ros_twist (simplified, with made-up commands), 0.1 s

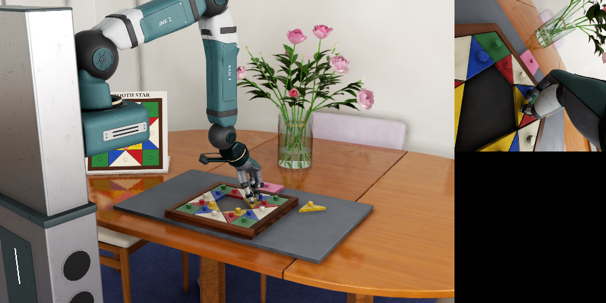R 529 -65 749, 3 -24 -97, 98 18 -2, 3, tips 15 34 125, 16 59 125, 7 44 66. Base. Camera -628 -1034 1338, 70 65 -29, 68 -73 -1

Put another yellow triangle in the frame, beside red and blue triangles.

twist: {linear: {x: 0.005, y: -0.004, z: -0.007}, angular: {x: -0.01, y: -0.02, z: 0.00}}
gripper: {position: 0.002}
thumb: {thumb_x: -0.004, thumb_y: -0.026, thumb_z: 0.006}
index: {index_x: -0.001, index_y: 0.024, index_z: 0.006}
middle: {middle_x: 0.000, middle_y: 0.012, middle_z: -0.007}
cmd_vel: {linear: {x: 0.000, y: 0.000}, angular: {z: 0.00}}
